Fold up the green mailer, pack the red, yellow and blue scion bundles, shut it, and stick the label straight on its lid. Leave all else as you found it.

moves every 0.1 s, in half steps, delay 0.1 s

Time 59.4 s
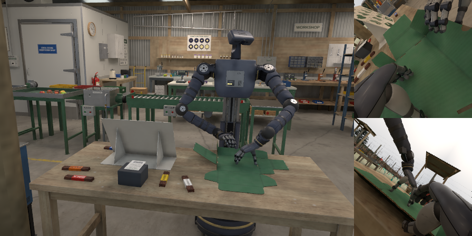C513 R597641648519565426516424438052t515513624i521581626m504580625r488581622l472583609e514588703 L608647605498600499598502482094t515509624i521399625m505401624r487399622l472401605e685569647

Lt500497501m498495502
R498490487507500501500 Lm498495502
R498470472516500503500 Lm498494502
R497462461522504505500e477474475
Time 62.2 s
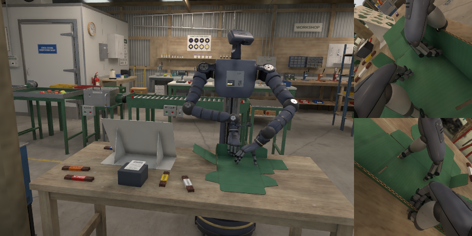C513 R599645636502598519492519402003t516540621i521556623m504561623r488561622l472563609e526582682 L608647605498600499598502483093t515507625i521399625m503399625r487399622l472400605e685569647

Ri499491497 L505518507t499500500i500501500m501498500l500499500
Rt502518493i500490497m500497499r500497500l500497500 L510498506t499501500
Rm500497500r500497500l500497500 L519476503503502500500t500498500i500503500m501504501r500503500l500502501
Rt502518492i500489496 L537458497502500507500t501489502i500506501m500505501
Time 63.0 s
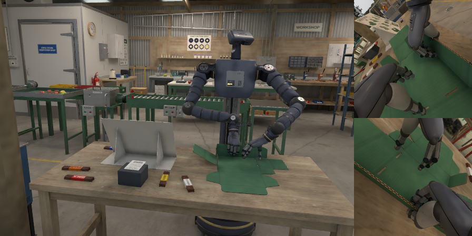C513 R599645635502598519492519402000t516542622i520556624m504557624r488556622l472556609e525583682 L621637604489599502598511484078t515497626i521407626m504403626r487404622l472403606e701565651

R497502550 L560462503503498515500t500501499i500502500m500504500r500504500l500503501
R498504556 L554464520503496518500t500498499i500503500m500505500l500503501
R499504554 L546466536503494521500t500496500i500504500m500505500r500504500l500503501
R500504550 L533472560502492525500t500496500i500503500m500504500
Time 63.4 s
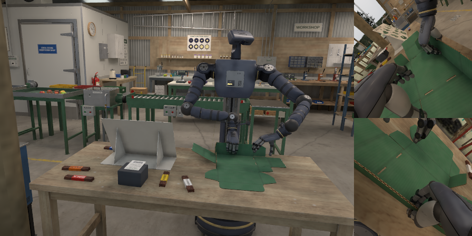C513 R599645645502598518492519402000t517542622i521556624m505556624r487554622l472556609e523584686 L633628606476597503596524486077t515501624i521409626m504408625r487408622l472407608e714563659

R499508541 L524476583501492527500t500495500i500504500m500504500r500504500l500503501
R499516526 L517478598501492527500t500496500
R498524514t501520490i499485494r500498499 L513478605502490528500t500496500i500503500m500504500r500503500l500503501
R498526509 L512480607502490528500t500496500i500502500
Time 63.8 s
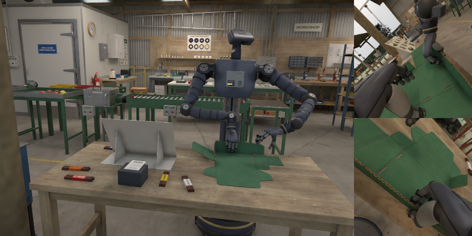C513 R599645651502598518492518402000t517542622i521556624m505556623r487553621l472556609e522586689 L638622625457590502590543493068t515496624i521413626m504412625r487413622l472410609e729561677

Rt501519491i499487496r501498499 L512482604502490528500t500494500i500503500r500503500l500503500
R497524510 L510486600502490528500t500497500m500502500
L509494591502492525500t500495500i500503500m500502500r500502500l500502500
L504516569502494520500t501486499i500507499m500505499e508510556
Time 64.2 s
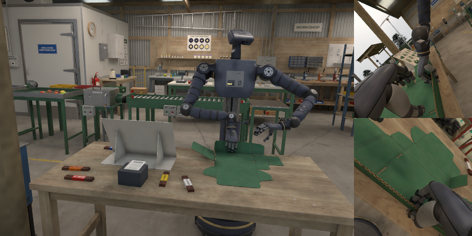C513 R599646651502598517492517402000t517541622i522555624m505555623r488552620l472556609e522586689 L640618647440580499580560500060t515491624i521416626m504415625r487416622l472414609e738556694

L499542544502496513500t500495500i500502500m500501500
L493562520502498507500t500503500i500498500
L492568506
L494544500
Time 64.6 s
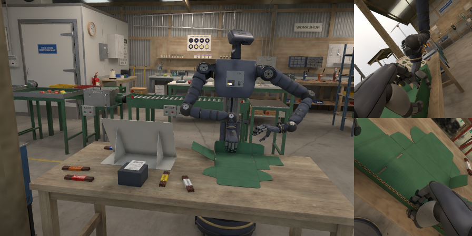C513 R599645651503599517492517402000t517541622i522555624m505555623r488552620l472556609e522586689 L640625656433575498574567503051t515484624i521419625m505417625r487416622l472415609e736562699

hold
hold
hold
L498500499
R498524512
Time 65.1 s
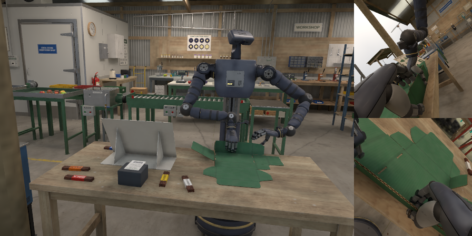C513 R599646650503599517492517402000t517541622i522555624m505555623r488552620l472556609e522586689 L639631656433575498574567502057t515489624i521417625m505417625r487416622l472415609e734566699

L498500496
hold
hold
L500502494t500499500i500501500m499501500r500501500
L498504472t500496500i500502500r500502500l500502500
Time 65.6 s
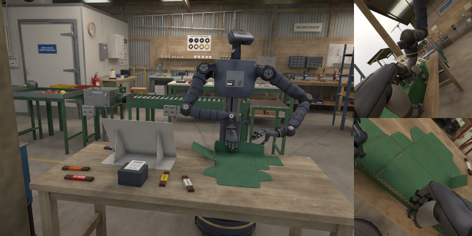C513 R599646650502599517492517402000t517541622i522555624m505555623r488552620l472556609e522586689 L639631655433575498575567502057t515489624i521417625m504417625r487416622l472415609e733566699

L497508448t500491500i500505500m500502500r500503500l500503500
L494510435500502500500t500497500i500502500
L490508434500506500500t500490499i500506500m500504500r500504500l500503500
L483504439500512500500t500499500i500501500m500501500r500503500
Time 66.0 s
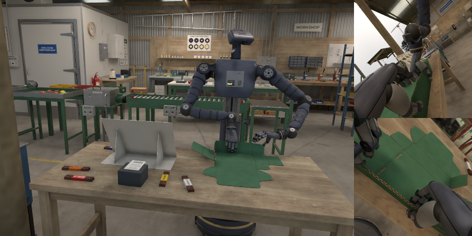C513 R599646650502599517492517402000t517541622i522555624m505555623r488552620l472556609e522586689 L638632645433574499574567502048t516483624i521421625m504419625r488419622l473418609e728571692

L474504447500516500500t499493499i500505500m500502500r500504500l500504500
L466504456498516499500t499488498i500507499m500503499r500505500l500505500
L459504465498516499500t500486497i500508499m500504499
L453504478500516500500t499496499i500502500m500501500
